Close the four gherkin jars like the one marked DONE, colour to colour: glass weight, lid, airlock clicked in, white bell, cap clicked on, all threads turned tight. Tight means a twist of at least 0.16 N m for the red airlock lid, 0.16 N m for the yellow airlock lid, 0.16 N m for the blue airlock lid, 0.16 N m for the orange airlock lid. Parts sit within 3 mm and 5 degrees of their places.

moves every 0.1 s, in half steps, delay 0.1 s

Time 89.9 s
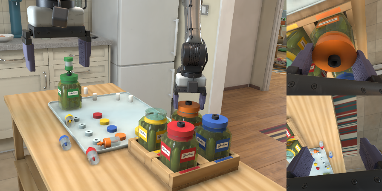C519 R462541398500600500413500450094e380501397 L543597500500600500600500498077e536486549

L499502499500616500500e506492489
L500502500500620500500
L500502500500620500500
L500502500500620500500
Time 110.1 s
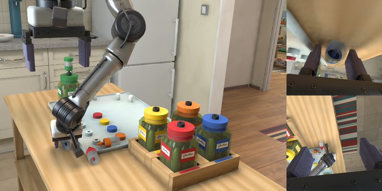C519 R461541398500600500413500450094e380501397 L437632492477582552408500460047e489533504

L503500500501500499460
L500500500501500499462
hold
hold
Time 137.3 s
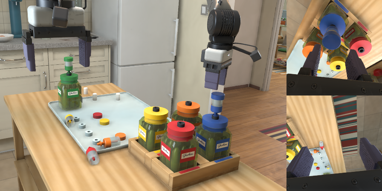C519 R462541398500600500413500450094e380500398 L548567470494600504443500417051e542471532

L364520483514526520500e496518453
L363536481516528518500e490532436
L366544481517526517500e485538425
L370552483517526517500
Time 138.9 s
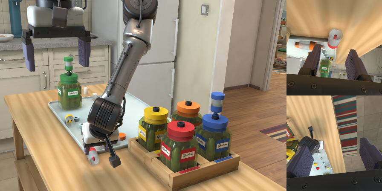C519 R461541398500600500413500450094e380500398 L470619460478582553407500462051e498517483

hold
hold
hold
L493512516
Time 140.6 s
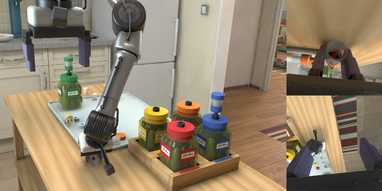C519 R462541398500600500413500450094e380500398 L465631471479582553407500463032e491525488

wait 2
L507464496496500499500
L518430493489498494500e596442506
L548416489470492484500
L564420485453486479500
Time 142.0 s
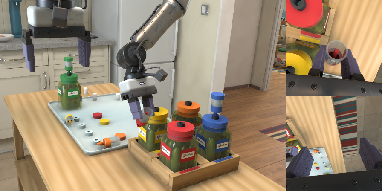C519 R462541398500600500413500450094e380500398 L512587458534583457422500438032e534493525

L623428476437478445500
L592458482456486459500
L557490492476492476500
L525504494
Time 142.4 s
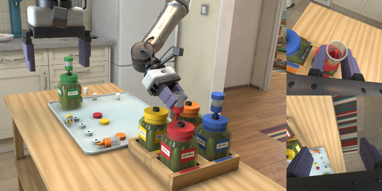C519 R462541398500600500413500450094e380500398 L531577454560552439429500430032e533495532

hold
hold
hold
L500510503
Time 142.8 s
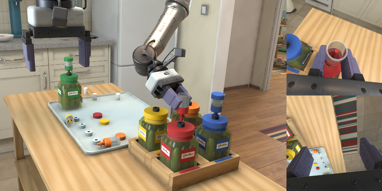C519 R462541398500600500413500450094e380500398 L532578454561551439429500429032e533496531

L500518503
L500516503499500499500
L500510500
hold
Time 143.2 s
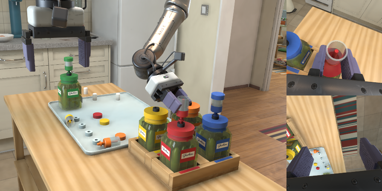C519 R462541398500600500413500450094e380500398 L532581454561550439429500429032e532497531

hold
hold
L500510500
L500520500
L500524500
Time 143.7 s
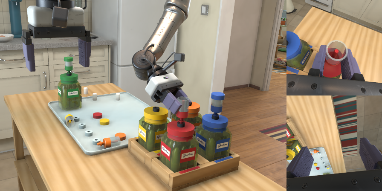C519 R462541398500600500413500450094e380500398 L532582454561550439429500429032e531499530

L500526500
L500528500
hold
hold
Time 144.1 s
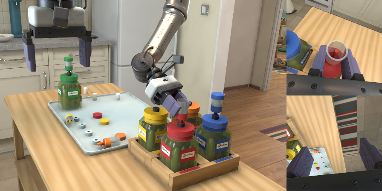C519 R462541398500600500413500450094e380500398 L532582454562549438429500429032e531499530

L501512501e503498492
L501500501
L500498500
hold
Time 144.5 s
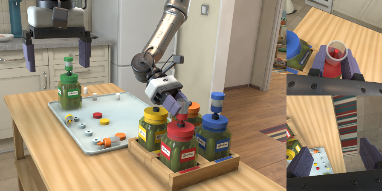C519 R461541398500600500413500450094e380501397 L532582454561549438429500429032e532499530

L500498500503500503500
hold
L500500500500500500500
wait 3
L500500500500500500513
hold
hold
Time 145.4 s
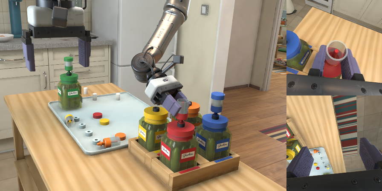C519 R461541398500600500413500450094e380500397 L532582454562549438429500429032e531499530

hold
hold
hold
hold
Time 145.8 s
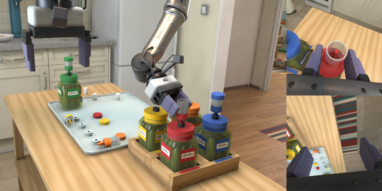C519 R462541398500600500413500450094e380500398 L532582454562549438429500429045e531499530

hold
L500470500503500503500
L500440503
L503430506
L497446514501500501493
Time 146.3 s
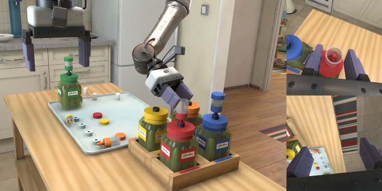C519 R462541398500600500413500450094e380500397 L532571455561551439429500429045e535493533

L481474544504496504500
L471502582507492507500
L462522612511488511500e500490548
L459530623514484517500e497490548
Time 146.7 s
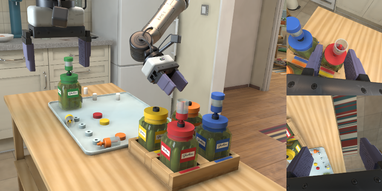C519 R461541398500600500413500450094e380501397 L526572473561558447434500425038e536489542

L456534626516480518500e496492547
L454538627517480520500
L453540626515480521500
L456538626514482520500
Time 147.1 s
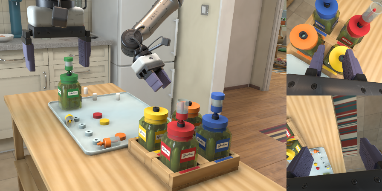C519 R462541398500600500413500450094e380501397 L516579500558572462446500416038e534488552

L456538626513482521500
L454540627513482521500
L454540624511482520500e490500530
L454540624510482521500e490502524
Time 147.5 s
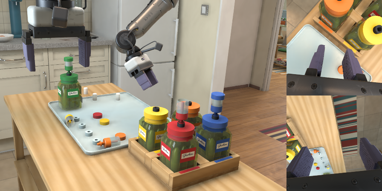C519 R461541398500600500413500450094e380501397 L507588526550583476457500410038e532487560

L454540624510482521500
L454540624510482521500
L452540624508484523500
L452542624508484523500
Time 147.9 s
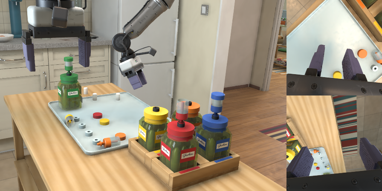C519 R461541398500600500413500450094e380501397 L498595549541590486467500406038e529489566

L453542623508482523500
L453542620506482523500e479524515
L454540621506482523500e477526514
L453542620506482525500
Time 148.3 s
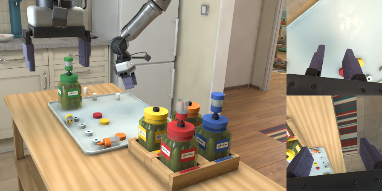C519 R462541398500600500413500450094e380501397 L488604575527596494479500402038e524494570

L452544621506480525500
L452544621504480524500
L452544621503482525500
L454546616503484523500e445548524
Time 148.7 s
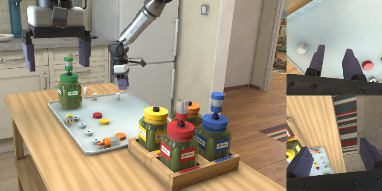C519 R462541398500600500413500450094e380501397 L477614603507600499494500400038e515501575

L463546599503488517500e441552520
L470542575501490510500e443546517
L483526542500494506500
hold
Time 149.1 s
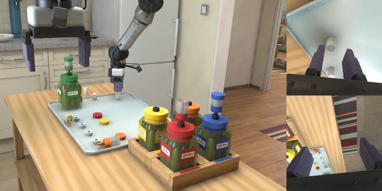C519 R461541398500600500413500450094e380501397 L472621617500600500500500400038e504510579

hold
hold
hold
L500500500
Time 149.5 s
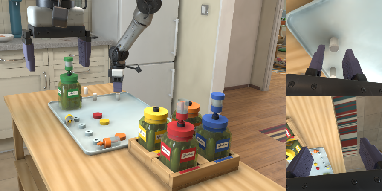C519 R461541398500600500413500450094e380501397 L472621617500600500500500400038e505510579

L500512500
L500532500
L499538499500500500479
L500524500
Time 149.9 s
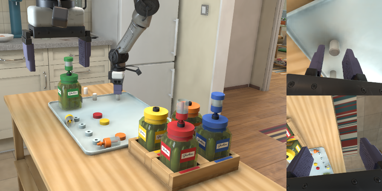C519 R461541398500600500413500450094e380501397 L472626616500600500500500400038e501514579

hold
L501500501
hold
hold
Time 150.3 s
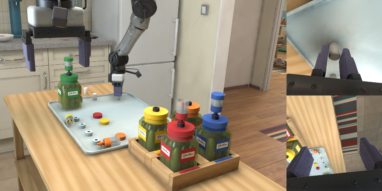C519 R462541398500600500413500450094e380501397 L472627617500600500500500400021e500514578

hold
hold
L500500500500500500496
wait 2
L503478494
L507454482
L521444451
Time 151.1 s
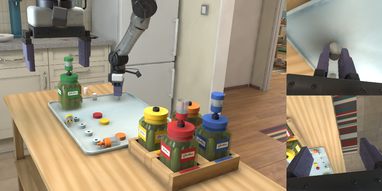C519 R461541398500600500413500450094e380501397 L473623615500600500500500400021e504511579

L531446415e576442475
L538448391
L543448384
L543450384
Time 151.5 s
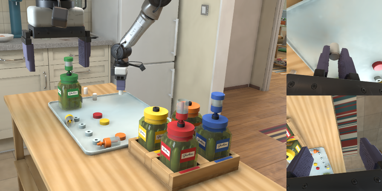C519 R462541398500600500413500450094e380501397 L480611595500600501500501400021e520497573

L543452384
L543454381
L544454383e540444472
L544456383
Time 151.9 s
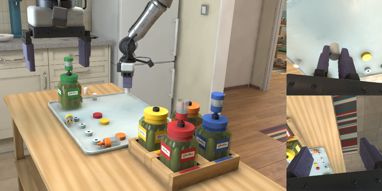C519 R462541398500600500413500450094e380501397 L488603574500600500500500400021e530484568

L544456383
L543456384
L541456383
L543458384
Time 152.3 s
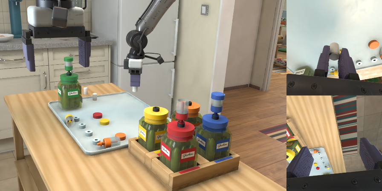C519 R462541398500600500413500450094e380501397 L498592546500600500500500400021e534475564

L543458384
L544458383
L544458383
L544458383
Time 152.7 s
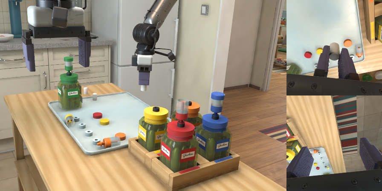C519 R462541398500600500413500450094e380501397 L507583522500600500500500400021e537471559

L543460381
L543460381
L544460380
L544462383
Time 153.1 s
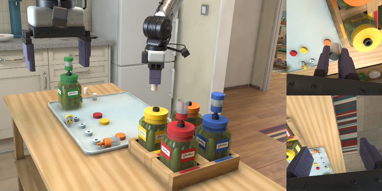C519 R462541398500600500413500450094e380501397 L516575497500600500500500400021e540471549

L544462380
L543464381
L543464381
L544470386
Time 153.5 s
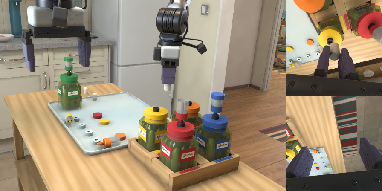C519 R462541398500600500413500450094e380501397 L524568475500600500500500400021e542471534

L540476393
L527496425
L516512459
L507516487
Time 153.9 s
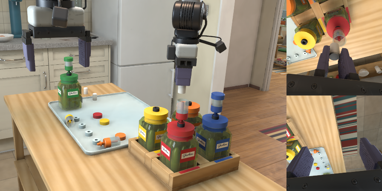C519 R462541398500600500413500450094e380501397 L532565455500600500500500400021e542473522

hold
hold
L499500501
L499504501
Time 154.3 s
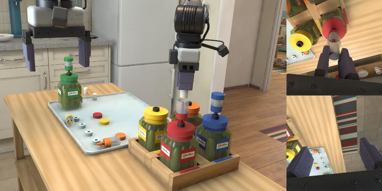C519 R462541398500600500413500450094e380501397 L532566455500600500500500400021e541474521

L499514501
L500528500e497506486
L500536500e494514483
L500534500e494514486
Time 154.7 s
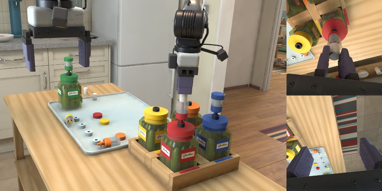C519 R462541398500600500413500450094e380501397 L532572455500600500500500400021e541475519

L499524501e496514493
L500512500500500500510
L500504500500500500508
hold
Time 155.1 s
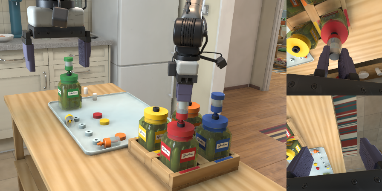C519 R462541398500600500413500450094e380501397 L532574455500600500500500400027e540477518

hold
hold
hold
L493486504
L482476510500500500527
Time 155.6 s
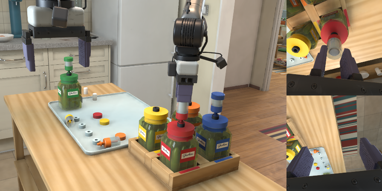C519 R461541398500600500413500450094e380501397 L531574455500600500500500400029e540477519

L453488527
L422510544
L401526562
L399530569
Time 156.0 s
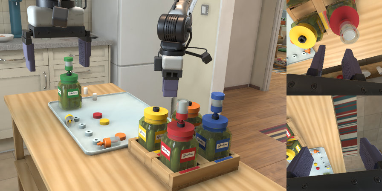C519 R461541398500600500413500450094e380501397 L514575465500600500500500400049e540478524

L404534576
L405536580e490530521
L408538586e489532523
L412540587
